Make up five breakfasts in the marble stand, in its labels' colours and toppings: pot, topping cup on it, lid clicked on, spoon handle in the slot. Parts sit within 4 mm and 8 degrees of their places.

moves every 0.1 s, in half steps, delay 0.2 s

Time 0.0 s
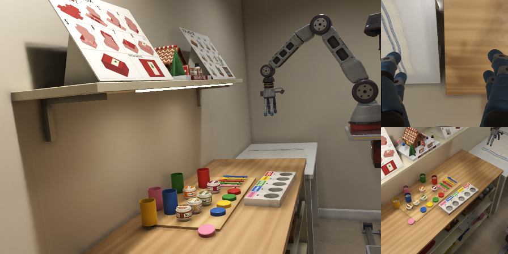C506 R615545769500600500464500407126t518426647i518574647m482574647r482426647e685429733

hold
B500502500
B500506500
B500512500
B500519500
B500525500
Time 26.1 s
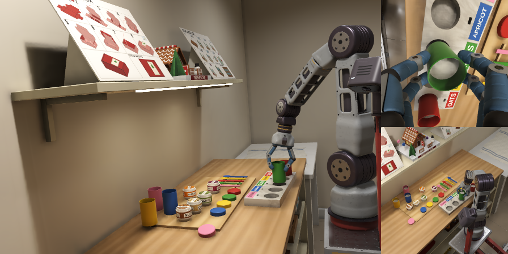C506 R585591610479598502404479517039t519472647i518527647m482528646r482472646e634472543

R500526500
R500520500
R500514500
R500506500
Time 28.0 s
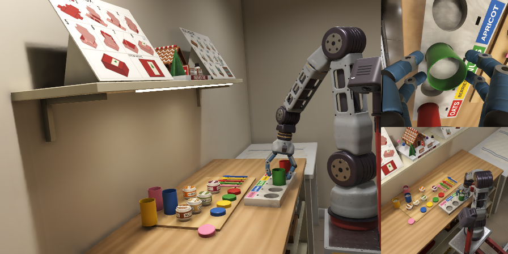C506 R585597609480598502404479517064t519460647i518540647m482540646r482460646e632472547

R498454499
R495440497
R486442494
R475458487
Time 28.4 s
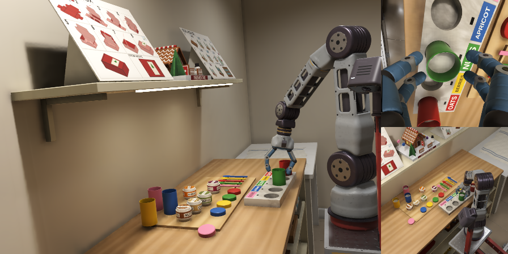C506 R584588609480598503404479517064t518460647i518540647m482540646r482460646e635472541

R453476477498502499500
R428488463498504499500
R409496457
R406500451498504501500
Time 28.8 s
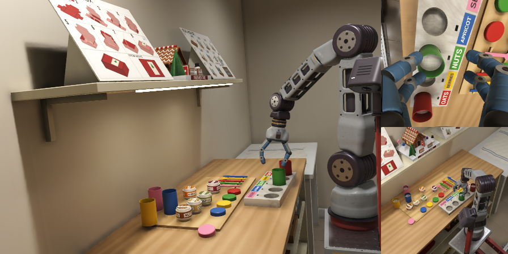C506 R575582604480598502404480519064t518460647i518540647m482540646r482460646e637473539

R401502451498504499500
R401502451498504499500
R401502451498504501500
R403500450498504501500
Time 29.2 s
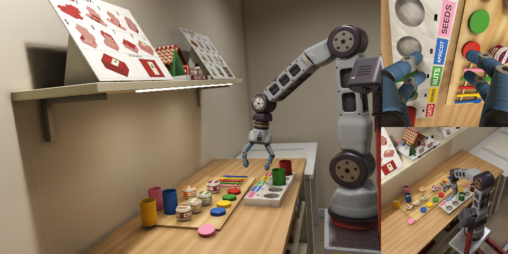C506 R554582594482598502404482521064t518460647i518540647m482540646r482460646e632472545

R401500451498504499500
R401502451498504499500
R401502451498504501500
R403500450500504500500
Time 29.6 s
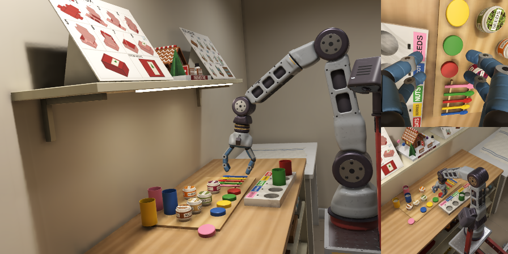C506 R534582583483599501404484525064t518460647i518540647m482540646r482460646e619474550

R403500450499504498500
R403502450498504499500
R402502453498504501500
R402500453498504501500
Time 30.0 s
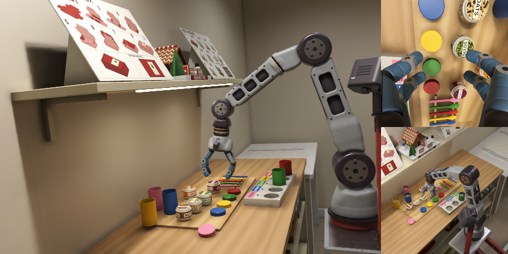C506 R510582571485599501405485528064t518460647i518540647m482540646r482460646e604477551

R401500451498504499500
R403502450498504499500
R403502450498504501500
R402500453498504501500
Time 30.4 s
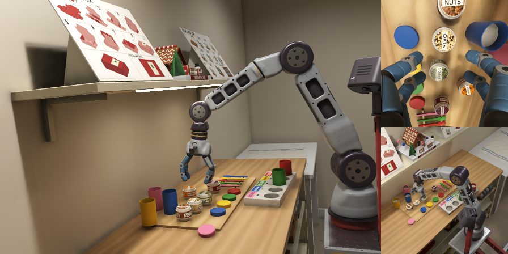C506 R492583561486599501406487531064t518460647i518540647m482540646r482460646e587483550

R401500451499504498500
R403502450499504498500
R403502450498504501500
R404502452498504501500
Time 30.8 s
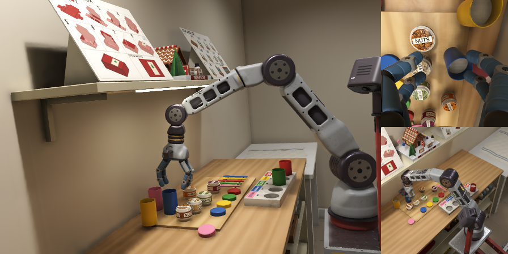C506 R472583551488599501407488534064t518460647i518540647m482540646r482460646e570494547

R416506459
R436510467500502500500
R463508482
R485504492
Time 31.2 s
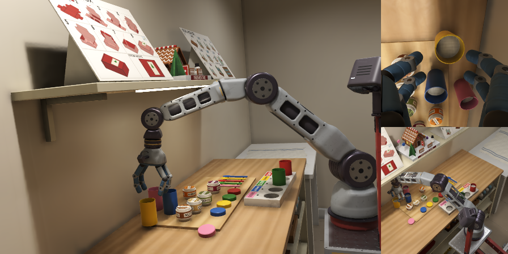C506 R454584542488599500407489536064t518460647i518540647m482540646r482460646e555507543

hold
hold
R500502500
R499516498498500501500t500504500i500496500m500496500r500504500
R501532496t500505500i500495500m500495500r500505500
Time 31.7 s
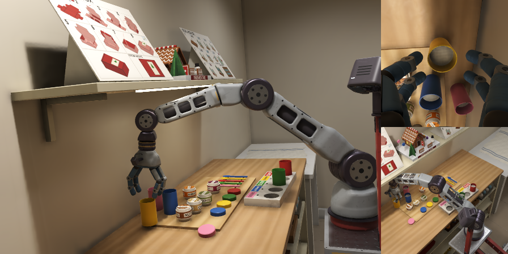C506 R453584541488599500407489536064t518460647i518540647m482540646r482460646e554509542

R501544498t500505500i500495500r500505500
R500544500t500505500i500495500m500495500r500505500
R500542500t500505500i500495500m500495500r500505500
R500534500t500506500i500495500m500495500r500505500
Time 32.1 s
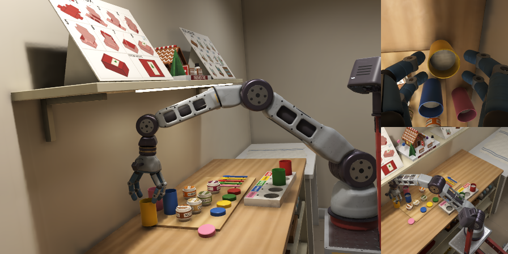C506 R453591540488599499407489536055t518465647i518536647m482536646r482465646e553510542

R500518500t500506500i500495500m500495500r500505500
Rt500506500i500494500m500495500r500505500
R500500500t500501500i500494500m500499500r500505500
R500500500t500502500i500499500r500501500
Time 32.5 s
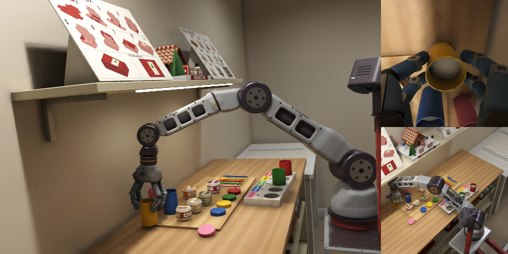C506 R453597540488599499407489536043t518471647i518530647m482531647r482470647e552511542

Rt500505499i500494499m500494499r500505499
Rt500509497i500489497m500488497r500510497
R500496500
R506480498
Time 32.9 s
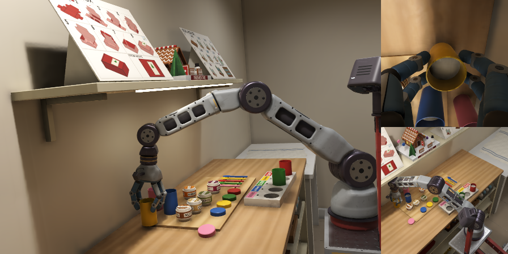C506 R453597540488599499407489536039t518473647i518528647m482530647r482472647e552511542

R515462493
R535450485m500490498r500509498
R558448478
R579446470
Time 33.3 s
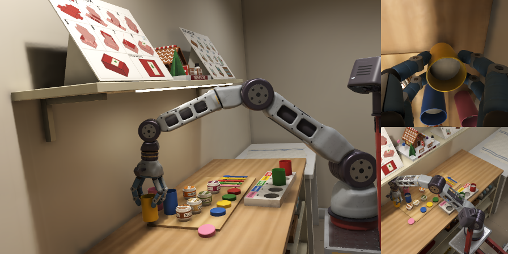C506 R456591539488599499407489536038t518474646i518528647m482529646r482472646e556506542

R590452466500502500500
R590464474
R584478493
R582488523
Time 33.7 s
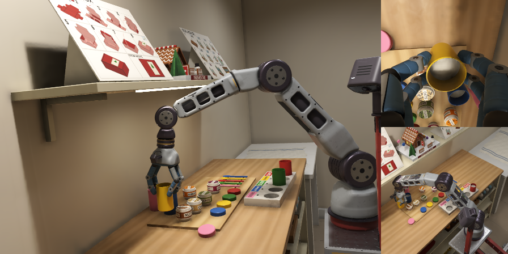C506 R474581533487599500408488537038t518474646i518528647m482529646r482472646e572492540

R584488548499502498500
R585490566
R587492572
R589492573
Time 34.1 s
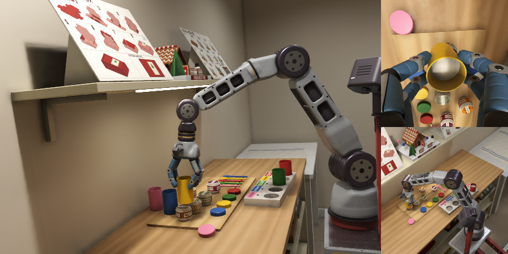C506 R491579542487599499408488538038t518474646i518528647m482529646r482472646e588483543

R589490573
R587490574500502500500
R587490574
R589492573
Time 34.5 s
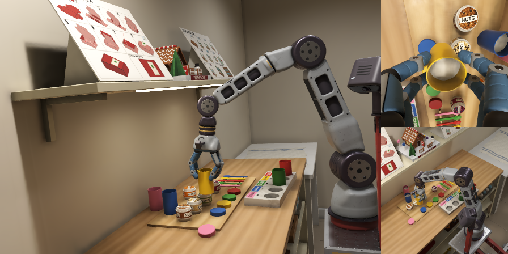C506 R510577557487599499408488538038t518474646i518528647m482529646r482472646e604477547

R589492573501502498500
R587492574
R587490574
R589490573
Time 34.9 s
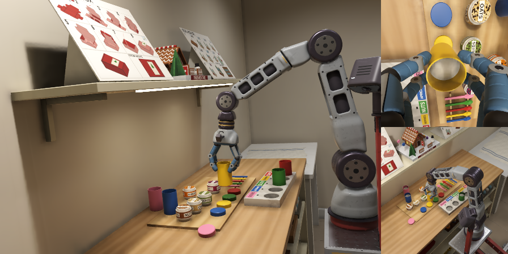C506 R529575573487599499409489539038t518474646i518528647m482529646r482472646e619474548

R589490571500502500500
R587492574
R587492574
R587492574501502498500
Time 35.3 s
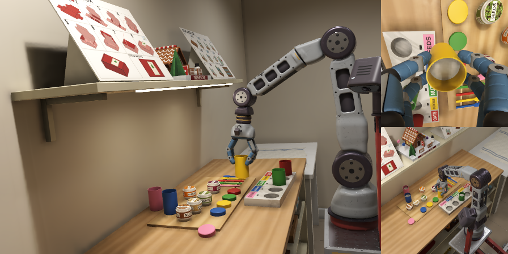C506 R547574589487599499409488540038t518474646i518528647m482529646r482472646e630472546

R587490574
R587492574
R587492574
R588494576499502498500
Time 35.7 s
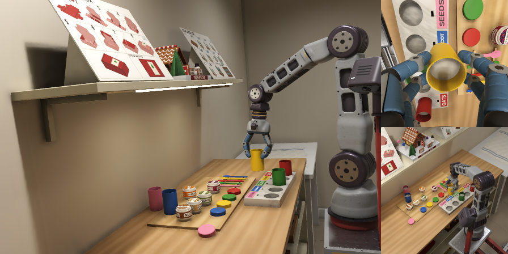C506 R566572604487599499409489541038t518474646i518528647m482529646r482472646e635472543

R585498574
R576508565
R565522555
R549548544
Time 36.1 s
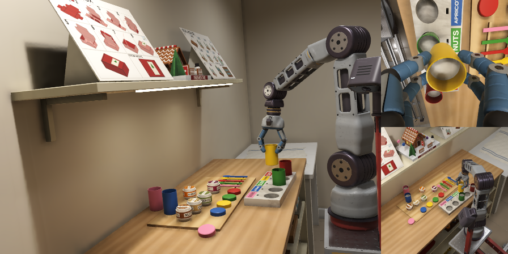C506 R584572619487599499410489542038t518474646i518528647m482529646r482472646e633472544

R537570533
R525572522502502499500
R517560514
R506536506
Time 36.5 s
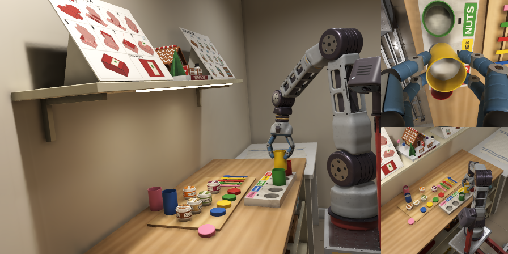C506 R593586627487599499410489542038t518474646i518528647m482529646r482472646e630473553

hold
hold
hold
hold
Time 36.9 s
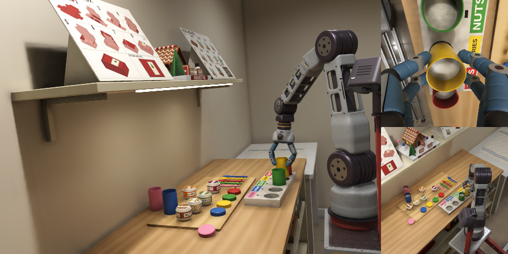C506 R593589627488599499410489542038t518474646i518528647m482529646r482472646e629473555

hold
R499504498
R499512498
R499518498501500502500
R502522499
R502524499
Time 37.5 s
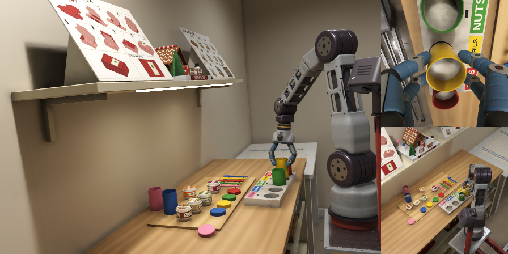C506 R593592627487599500410489542038t518474646i518528647m482529646r482472646e629473556

R500526500
R500522500
R500514500
R500506500
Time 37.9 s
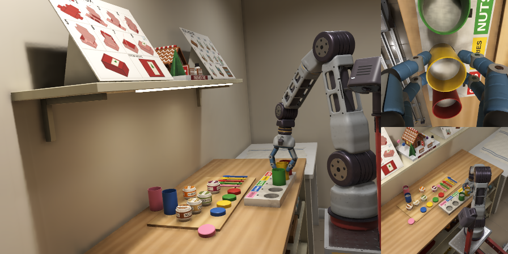C506 R593596627487599500410488542038t518474646i518528647m482529646r482472646e627474560

hold
hold
Rt500503500i500495499m500495499r500505499
R500500500t500499500i500499500m500499500r500500501
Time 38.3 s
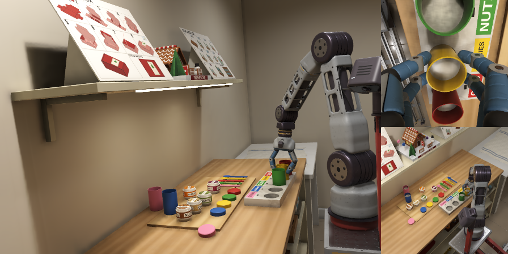C506 R593597627487599500410488542041t518472646i518529647m482530646r482471647e627474560

Ri500501500m500501500r500499500
R500500500
Rt500499500i500501500m500501500r500499500
Ri500501500m500501500r500499500
Rt500494500i500505500m500505500r500495500
Rt500489500i500509500m500509500r500490500
Rt500489500i500511499m500511500r500490500
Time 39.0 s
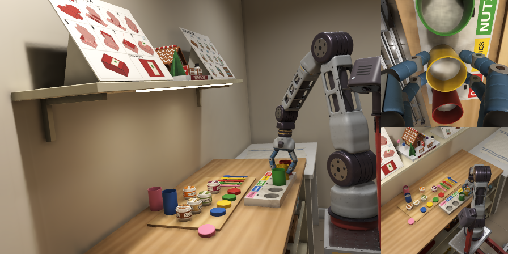C506 R593597627487599500410488542044t518471647i518531647m482532646r482470646e627474560

Rt500493500i500507500m500507500r500493500
Rm500502500
R500492500
R500476500
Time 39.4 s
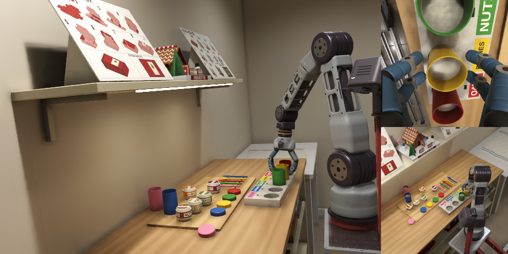C506 R593597627487599500410488542064t518460646i518540647m482541646r482460646e627474560

R498458499
R495442497
R485442492
R471456486
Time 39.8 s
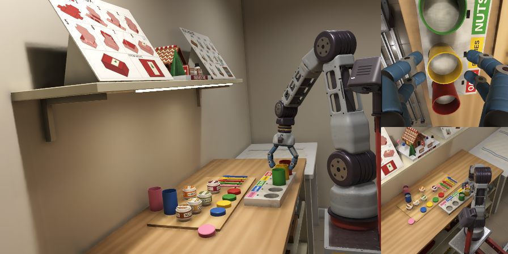C506 R593589627487599500410488542064t518460647i518541647m482541647r482460646e629473555

R448474474498502501500
R426488462499504502500
R411496454501504502500
R403498450501504502500
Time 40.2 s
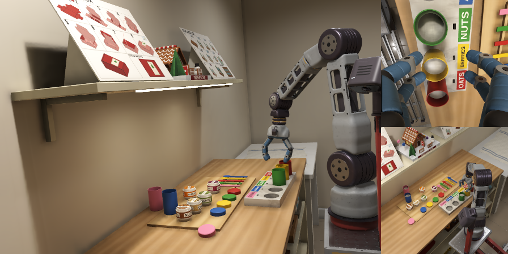C506 R582583622486599500411488543064t518460647i518541647m482541647r482460646e630473550

R401498451499504502500
R401500451499504504500
R401502451499504504500
R403500448499506504500
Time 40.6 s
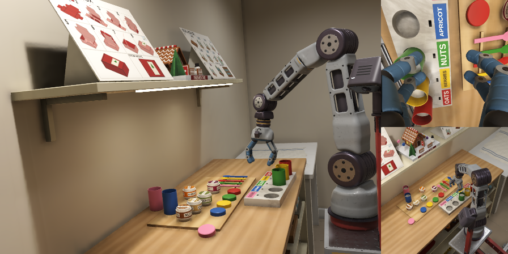C506 R562582611485599501412487546064t518460646i518541647m482541647r482460646e627473551

R401500451
R401500451499504504500
R401502451499504504500
R403500450499506504500
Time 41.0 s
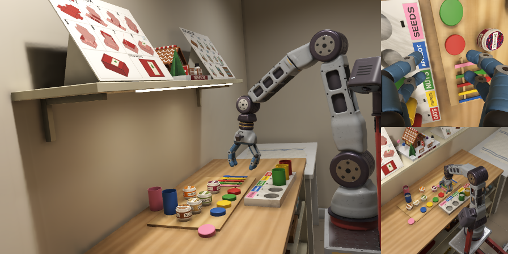C506 R541583600484599501414485549064t518460647i518541647m482541647r482460646e619474553

R401500451
R401500451501504504500
R401502451501506504500
R403500450499506504500
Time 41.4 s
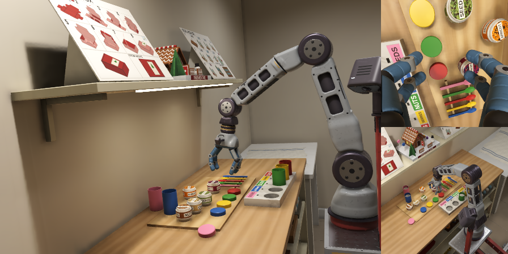C506 R520582589482598502416484552064t518460647i518541647m482541647r482460646e608476555

R401500451
R403500450499504504500
R401500451
R401498451501504504500
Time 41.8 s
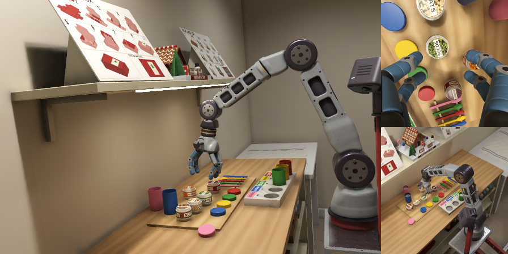C506 R499583579480598502418482555064t518460647i518541647m482541647r482460646e594481554

R401502451501504502500
R405502450499504502500
R418508458499504502500
R443512469
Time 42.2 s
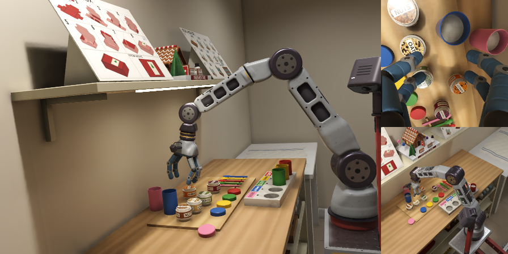C506 R479583568479598503420481557064t518460647i518541647m482541647r482460646e579488552

R468512483
R488506493501500502500
hold
hold
